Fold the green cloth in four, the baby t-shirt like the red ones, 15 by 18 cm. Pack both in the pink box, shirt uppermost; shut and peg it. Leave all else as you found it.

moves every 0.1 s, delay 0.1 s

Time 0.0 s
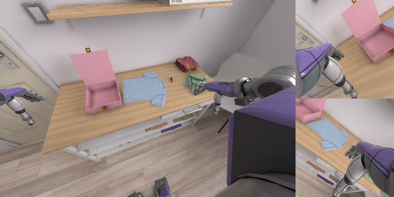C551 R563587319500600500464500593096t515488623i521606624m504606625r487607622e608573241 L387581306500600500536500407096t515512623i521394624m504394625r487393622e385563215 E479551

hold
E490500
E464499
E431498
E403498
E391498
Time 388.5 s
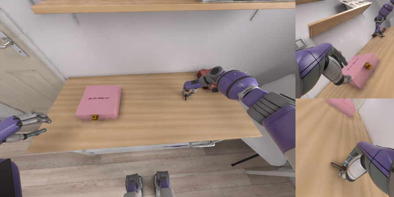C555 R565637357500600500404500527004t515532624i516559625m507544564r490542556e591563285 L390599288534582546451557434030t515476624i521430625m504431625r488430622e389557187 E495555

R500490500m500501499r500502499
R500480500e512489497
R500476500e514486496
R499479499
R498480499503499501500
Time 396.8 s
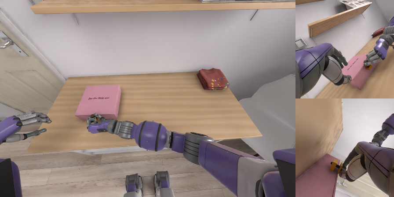C555 R425621308438515577422498438004t516533624i516560625m507545563r490544555e543597267 L390599288534582546451557434030t515476624i521430625m504431625r488430622e389557187 E495555

R500501500
hold
hold
Rt500508498i501493498
Rt501500500i500499500
Rt500499500i500501500
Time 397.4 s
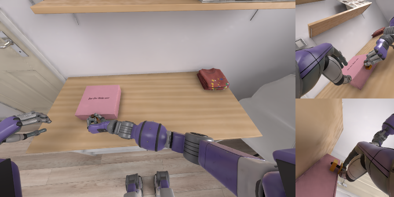C555 R425621308438515577422498438006t515532624i516560625m507545563r490544555e543597267 L390599288534582546451557434030t515476624i521430625m504431625r488430622e389557187 E495555

Rt501499500i500501500
Rt500498500i500502500
Rt501497500i500502500
Rt500491500i499509500m500498503r500498504
Rt500489500m500497505r500497506
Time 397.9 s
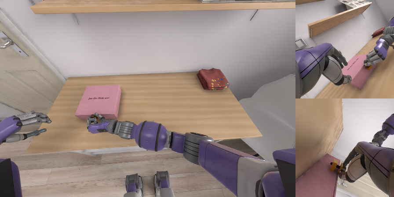C555 R425621308438515577422497438012t515528624i515565625m507544564r490543556e543597267 L390599288534582546451557434030t515476624i521430625m504431625r488430622e389557187 E495555

Rt500489500i500507500m500499507r500498507
Rm500500506r500499506
Rt500499500m500501506
Rt500502500r500500503
Rt500503500
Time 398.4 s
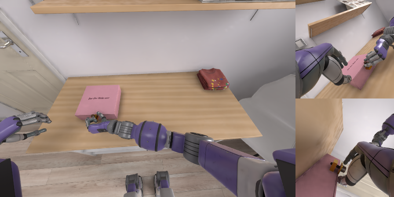C555 R425621308438515577422498438024t515519624i515572625m507543573r490540565e543597267 L390599288534582546451557434030t515476624i521430625m504431625r488430622e389557187 E495555

Rr500500501
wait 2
R500499500
R501498499
R501498499t500501500
hold
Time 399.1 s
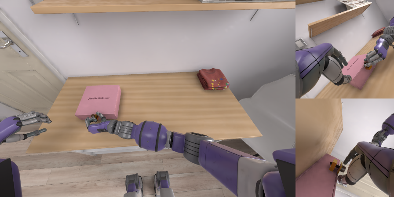C555 R425621308438515577422498438022t515521624i515572625m507543574r490541566e543597267 L390599288534582546451557434030t515476624i521430625m504431625r488430622e389557187 E495555

hold
hold
R503493496t500494500i500506500
R506486491t500488500i500512500
R509483489
R511484490
